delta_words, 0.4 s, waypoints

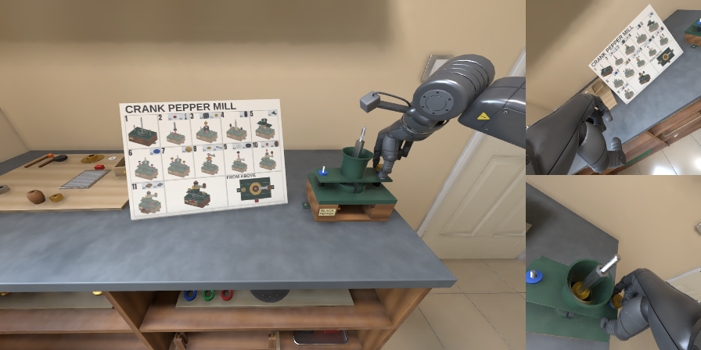R 291 234 415, 0 100 0, 24 0 97, 25, tips 15 20 124, 16 76 126, 6 43 74, -10 40 66, -22 39 59. L -315 63 126, 0 100 0, 1 0 -100, 18, tips 17 -24 106, 17 -70 108, 6 -44 74, -10 -40 66, -21 -39 59. Base. Head 0 17. Camera 365, 0 52 85, 100 0 0

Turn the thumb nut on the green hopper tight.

R right 19 up 1 near 26 tipaway 0 close 2t500500500i499495499m500501500r500500499l500500500 L right 2 up 2 near 3 tipaway 0 open 1i500500500m500500500r500500499l500500500 B500500500 E500501
